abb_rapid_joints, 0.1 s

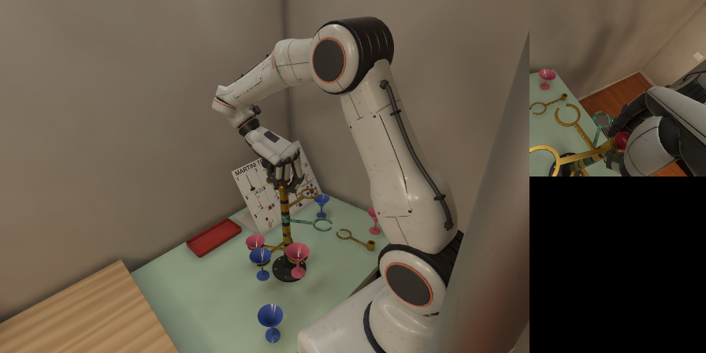R joints -7 23 91 -59 126 112, 519 -19 352, 0 0 -100, -85 -53 0, 21, tips 22 45 176, 33 87 178, 9 88 178, -14 57 87, -30 57 78. Torso joints 576. Base. Camera -106 367 790, 78 -41 -48, -51 -86 -9
MoveAbsJ [-7.0,22.5,90.5,-59.4,126.1,112.4], vmax, fine, tool0;
g_MoveTo 20.9;
Set_thumb [22.2,45.3,175.7];
Set_index [33.4,87.1,177.8];
Set_middle [8.8,87.9,177.9];
Set_ring [-13.6,56.8,87.3];
Set_little [-29.6,56.6,78.4];
Set_torso [576.2];
Set_base [0.0,0.0,0.0];

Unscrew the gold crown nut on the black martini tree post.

MoveAbsJ [-11.4,16.4,99.1,-62.1,112.9,103.4], vmax, fine, tool0;
g_MoveTo 6.2;
Set_thumb [24.5,76.3,164.0];
Set_index [30.5,70.1,171.9];
Set_middle [8.1,70.2,170.2];
Set_ring [-14.1,57.8,83.4];
Set_little [-29.7,57.6,75.5];
Set_base [0.1,0.2,0.0];
